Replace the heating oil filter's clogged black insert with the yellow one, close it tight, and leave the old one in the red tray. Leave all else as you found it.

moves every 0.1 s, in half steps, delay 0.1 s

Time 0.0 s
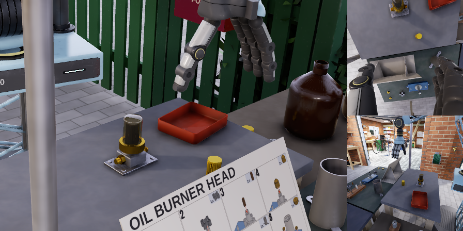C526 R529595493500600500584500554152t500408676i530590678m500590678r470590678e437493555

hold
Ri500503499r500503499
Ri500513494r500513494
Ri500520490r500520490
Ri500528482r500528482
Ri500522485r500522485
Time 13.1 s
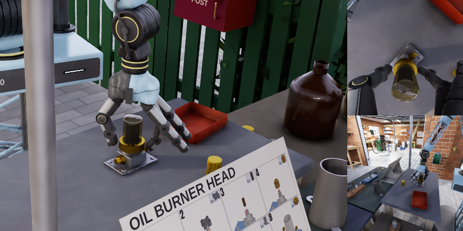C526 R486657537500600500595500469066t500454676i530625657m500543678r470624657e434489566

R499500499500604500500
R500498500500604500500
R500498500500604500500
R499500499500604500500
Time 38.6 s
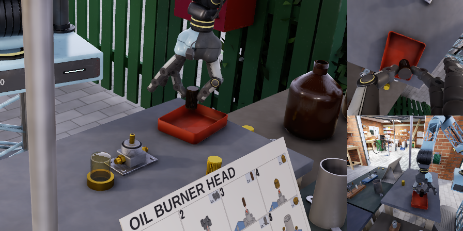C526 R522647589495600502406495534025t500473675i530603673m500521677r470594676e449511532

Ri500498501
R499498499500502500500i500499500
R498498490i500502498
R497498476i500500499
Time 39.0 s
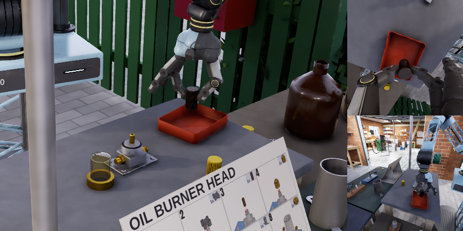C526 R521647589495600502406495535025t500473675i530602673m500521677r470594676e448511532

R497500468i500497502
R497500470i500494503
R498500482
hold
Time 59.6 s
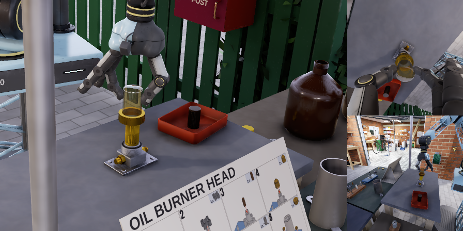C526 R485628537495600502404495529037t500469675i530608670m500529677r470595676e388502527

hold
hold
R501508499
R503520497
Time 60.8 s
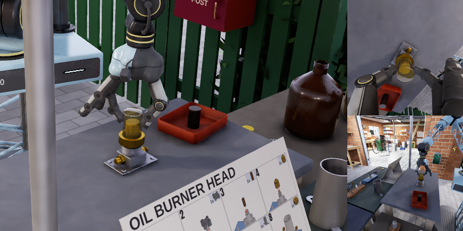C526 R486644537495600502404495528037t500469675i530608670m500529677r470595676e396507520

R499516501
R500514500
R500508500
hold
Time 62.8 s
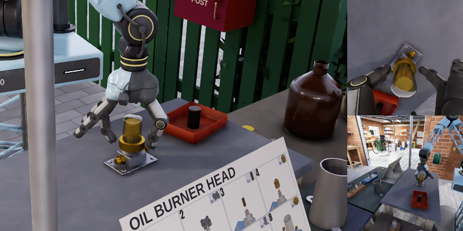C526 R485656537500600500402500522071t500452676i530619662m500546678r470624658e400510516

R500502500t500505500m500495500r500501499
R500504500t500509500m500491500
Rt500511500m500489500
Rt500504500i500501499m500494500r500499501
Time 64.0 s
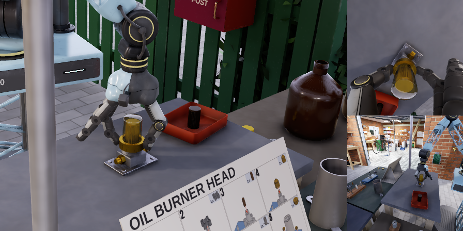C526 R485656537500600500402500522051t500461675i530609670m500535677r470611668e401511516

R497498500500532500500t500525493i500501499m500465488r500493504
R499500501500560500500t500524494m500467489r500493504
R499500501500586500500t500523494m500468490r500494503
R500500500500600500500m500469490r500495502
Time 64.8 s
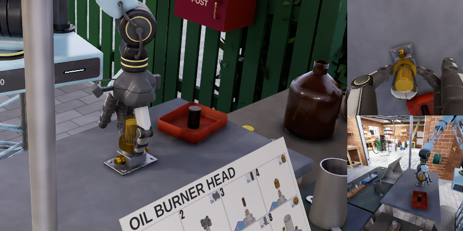C526 R485656537501600500471500596052t500460675i530603673m500535677r470597676e411498534

R500500500501606501500
R500500500501606501500
R500500497500604500500e526484540
R500500497500604500500t500521495i500505497m500469490r500499500
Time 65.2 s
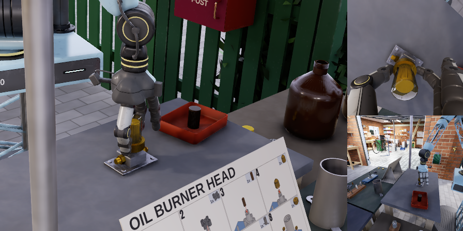C526 R485656537500600500545500589052t500461675i530603673m500536678r470596676e418493544

R500500497500604500500
R499500499500606500500
R500500500500606500500
R500500497500606500500
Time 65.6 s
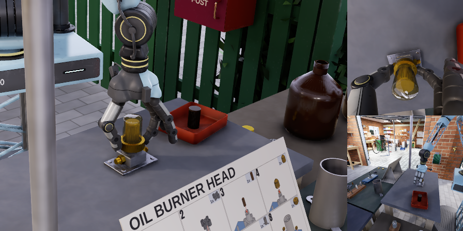C526 R485656537500600500594500534052t500461675i530607671m500536678r470595676e423491552

R500500497500604500500
R500500497500604500500
R498500496500604500500
R497500497500606500500
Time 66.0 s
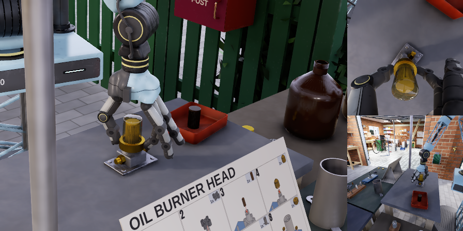C526 R486656537500600500592500461052t500461675i530608670m500536678r470595676e428489559

R497500497500606500500
R497502497500606500500
R497502497500604500500
R497502497500604500500
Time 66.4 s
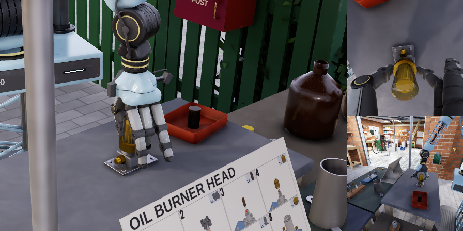C526 R486656537500600500540500408052t500461675i530608670m500536678r470595676e432488565

R496502499500604500500
R496502499500606500500e512498519
R496502499500606500500
R496502499500604500500
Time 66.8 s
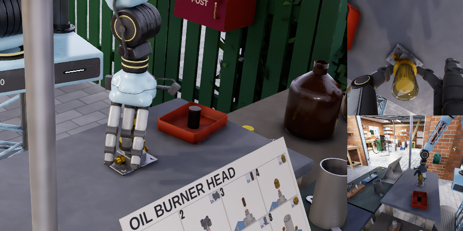C526 R486656537500600500466500406052t500461675i530608670m500536678r470595676e435488569

R496502499500604500500m500470491
R494502500501606501500
R496502502501606501500
R496502502500604500500
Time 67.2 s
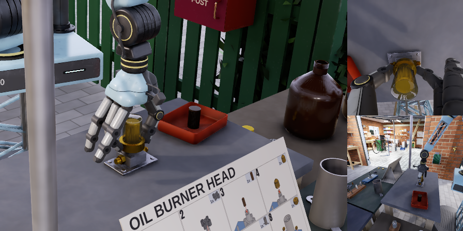C526 R485656537500600500411501455052t500460676i530608670m500535678r470595676e439488575

R496502502500604500500t500520495m500472491
R497502500500604500500t500516497m500477494
R497502500501606501500t500506499m500491498
R499502501501604501500t500499500m500500501
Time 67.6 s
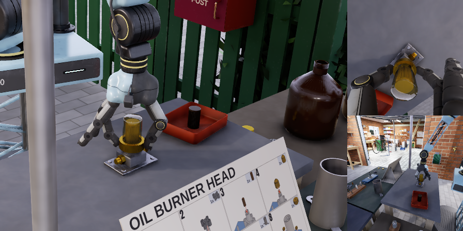C526 R485656537501600500407501538052t500460676i530608670m500536678r470595676e443489580

R499502501500584500500m500501500
R497502500500554500500e521504524
R497504500500536500500t500499500m500500499e529508531
R499504501500530503500t500498500m500502500e536512540
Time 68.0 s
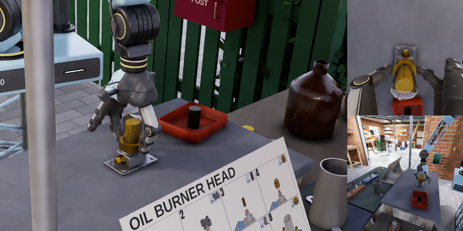C526 R485656537501600500432500573056t500458676i530608670m500537678r470595676e447489586

R499502501499522501500t500495500i500505497m500507500r500509496e534512543
R500500500500500500500t500494500i500511492r500519490e523508531
R500500500500470500500m500505500r500523486
R500500500500436500500t500499500i500507495r500519487
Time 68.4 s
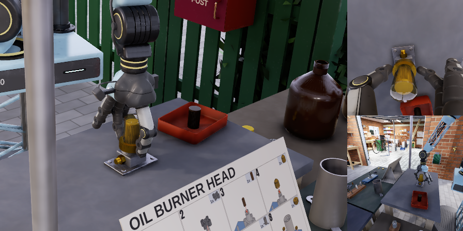C526 R485657537500600500438500578066t500454676i530613667m500543678r470607670e452491591

R499500499500408500500t500501500i500505495r500510492
R499498499500396500500i500506495r500507494
R501498499500394500500i500507494r500504496
R501500499500396500500r500504497
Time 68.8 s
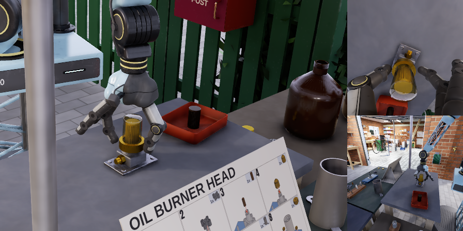C526 R485657537500600500403500525067t500453676i530621660m500544678r470622660e447490585

R500500497500396500500i500502498
R499500499499396499500
R500498500499394499500
R500500500500394500500i500503498
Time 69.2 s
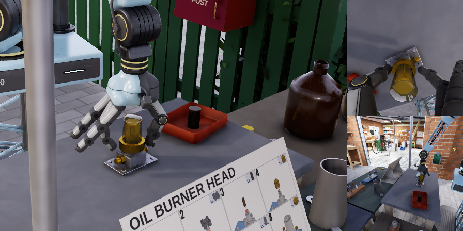C526 R485657537500600500412500452067t500453676i530622659m500544678r470625657e443489580

R500500500500396500500
R500500500500396500500i500502498
R500498500500396500500i500501499
R501500499500396500500
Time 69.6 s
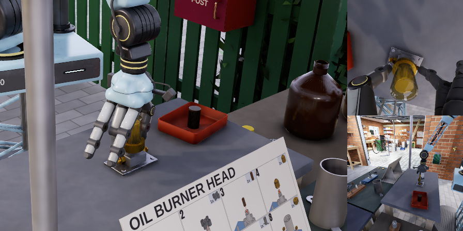C526 R485657537500600500470500405067t500454676i530625657m500544678r470625657e439488574

R500500500500396500500
R500500500500396500500
R500498500500396500500
R500500500500396500500
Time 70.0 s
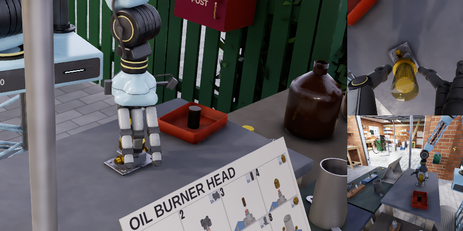C526 R485657537500600500543500410067t500454676i530625657m500544678r470624657e435488569

R500500500500396500500
R500500500500394500500
R500500500500394500500
R499500501500396500500
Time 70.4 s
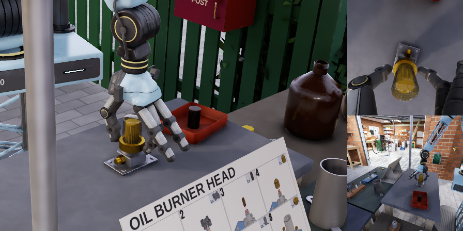C526 R485657537500600500593500465067t500454676i530625657m500544678r470624657e432489564

R499500501500396500500
R500500500500396500500
R500500500500396500500
R500500500500396500500
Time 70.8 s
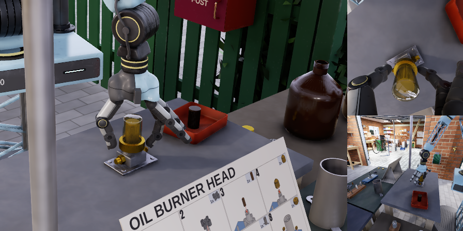C526 R485657537500600500592500538067t500454676i530625657m500544678r470624657e428489558

R500500500500396500500
R500500500500396500500
R500500500499396499500
R499500501499396499500
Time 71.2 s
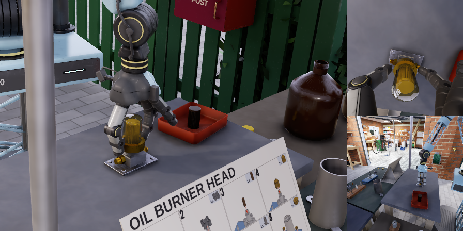C526 R485657537500600500532500595067t500454676i530625657m500544678r470624657e423491552

R497500500500396500500
R499500499499394501500
R500500497500392500500
R499500501500392500500
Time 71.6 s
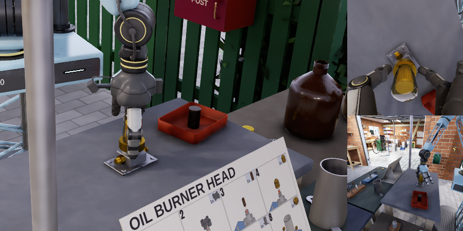C526 R485657537500600500467500594067t500454676i530625657m500544678r470624657e418494543

R500500500500394500500
R500500500500398500500t500502500m500498500
R500500500500410500500t500505500m500495500
R499500499499428499500
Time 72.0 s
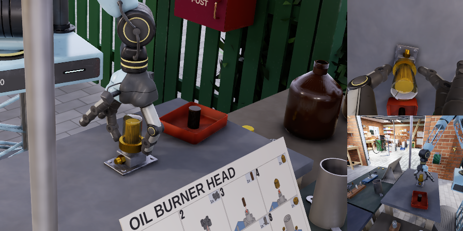C526 R485657537500600500411500546066t500454676i530625657m500543678r470624657e411498533

R500500500499458499500t500505500m500495500
R500500500500484500500t500505500m500495500
Rt500500499m500495500
Rt500503499
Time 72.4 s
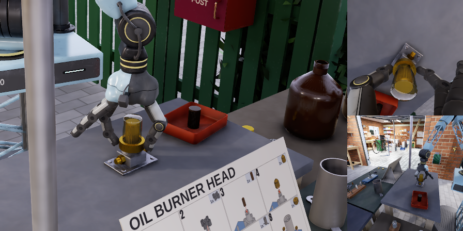C526 R485657537500600500402500521056t500458676i530625657m500538678r470624657e410500531

R499500501500504500500t500515497i500495504m500479495r500497503
R500500500500516500500t500527493i500493506m500463487r500493506
R501500501500532500500t500533490i500493506m500455481r500493506
R501498501500562500500t500531490i500492506m500457482r500492506
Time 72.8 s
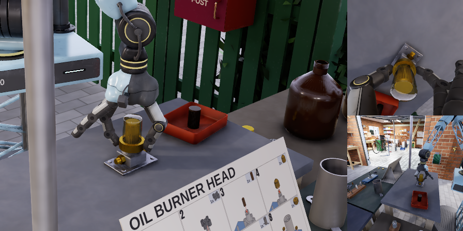C526 R485657537500600500404500528052t500460675i530620661m500535678r470621661e411499532

R499498501500590500500t500529491i500492506m500459484r500492506
R499500501500604500500t500528492i500492506m500461485r500492506
R500498500500604500500t500526493i500492505m500463486r500492505
R500498500500604500500i500492505m500464487r500492505
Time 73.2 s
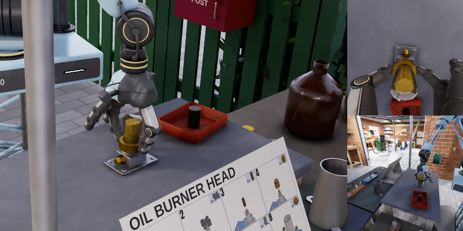C526 R485657537500600500439500579052t500460675i530611667m500535678r470612668e417494542

R500500500500606500500t500525493i500492505r500493504
R500498500500606500500i500492505m500465488r500492504
R501498499500606500500t500524494i500492504
R501500499500604500500r500494503
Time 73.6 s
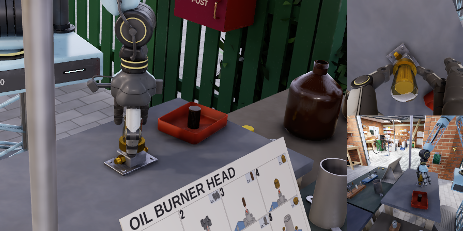C526 R485657537500600500510500599052t500461675i530602673m500536678r470602673e423491550

R501500499500604500500m500465488r500494503
R500500497500604500500t500523494i500496501m500466488
R500500497500606500500
R500500497500606500500
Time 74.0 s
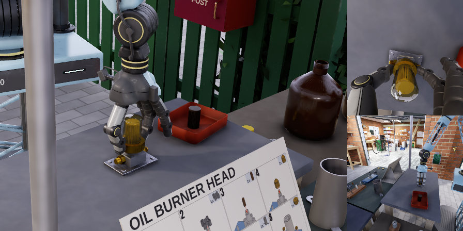C526 R485657537500600500576500566052t500461675i530596676m500536678r470596676e427490557

R500500497500606500500
R500500497500604500500
R500500497500604500500
R498500496500604500500
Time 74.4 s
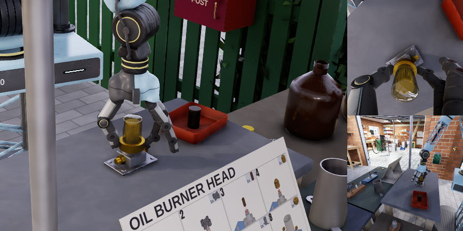C526 R486657537500600500599500486052t500461675i530594676m500536678r470595676e431489563

R498500496500606500500
R497500497500606500500
R497500497500606500500
R497500497500604500500
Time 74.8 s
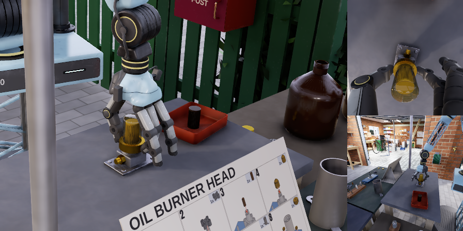C526 R486657537500600500569500428052t500461675i530594676m500536678r470595676e435488569

R496500496500604500500
R494500498500606500500
R494500498500606500500
R494500498501604501500
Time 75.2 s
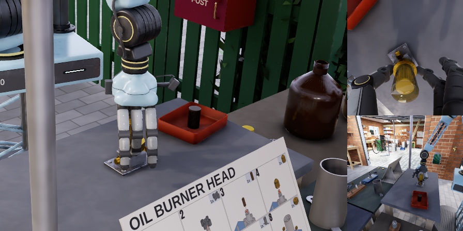C526 R486657537501600500501500400052t500461675i530594676m500536678r470595676e439488574

R496500499501604501500
R494500500501606501500
R494500500500606500500
R494500500500604500500
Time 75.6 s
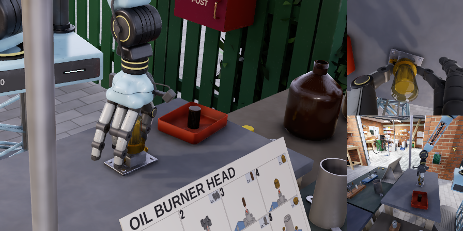C526 R486657537501600500432501427052t500461676i530594676m500536678r470595676e443489579

R496500502500604500500
R496500502501606501500
R496500502501606501500
R496500502501604501500t500518496m500474492
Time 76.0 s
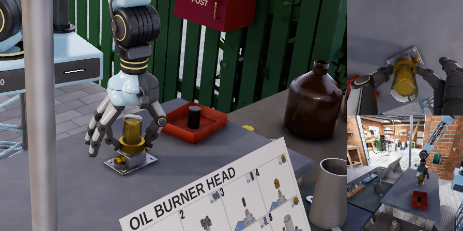C526 R485657537500600500400500503052t500461676i530594676m500536678r470595676e447490585

R496500502500604500500t500506499m500491498
R497502503500604500500t500499500m500500501
R499502501500594500500m500501500
R500502500501578501500
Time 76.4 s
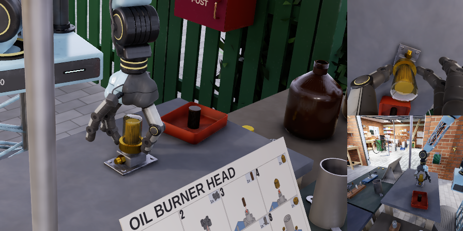C526 R485657537501600500422501563055t500458676i530594676m500537678r470595676e452491591

R500502500501536501500t500500499m500501500
R499500501500492500500t500497500i500504498m500503500r500504498
R497498500500446500500t500494500i500512494m500507500r500512494
R499500499500414500500t500494500i500516491m500506500r500517491
